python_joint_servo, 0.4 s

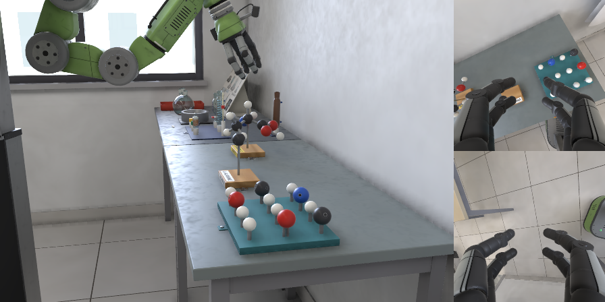R joints 92 20 37 75 73 -163 -120, 65 -728 266, -2 -24 -97, -20 95 -24, 46, tips 18 -31 147, 18 31 146, -18 30 146, -18 -30 146. L joints 15 -23 90 74 62 -151 133, 503 309 356, 44 12 -89, -4 -99 -15, 46, tips 18 31 147, 18 -31 147, -18 -31 147, -18 31 147. Torso joints 764. Base. Camera 658 -866 444, -17 95 -26, 98 18 0
right.servo_j([1.599, 0.347, 0.641, 1.316, 1.270, -2.842, -2.094])
right.gripper.move(0.046)
right.move_thumb(0.018, -0.031, 0.147)
right.move_index(0.018, 0.031, 0.146)
right.move_middle(-0.018, 0.030, 0.146)
right.move_ring(-0.018, -0.030, 0.146)
left.servo_j([0.258, -0.409, 1.573, 1.297, 1.084, -2.628, 2.327])
left.gripper.move(0.046)
left.move_thumb(0.018, 0.031, 0.147)
left.move_index(0.018, -0.031, 0.147)
left.move_middle(-0.018, -0.031, 0.147)
left.move_ring(-0.018, 0.031, 0.147)
torso.move(0.764)
base.move(0.000, 0.000, 0.000)

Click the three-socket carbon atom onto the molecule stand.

right.servo_j([1.595, 0.336, 0.656, 1.317, 1.274, -2.849, -2.085])
right.move_index(0.018, 0.032, 0.147)
right.move_middle(-0.018, 0.031, 0.146)
right.move_ring(-0.018, -0.031, 0.146)
left.servo_j([0.265, -0.398, 1.564, 1.291, 1.085, -2.624, 2.320])
base.move(0.009, 0.005, 0.042)
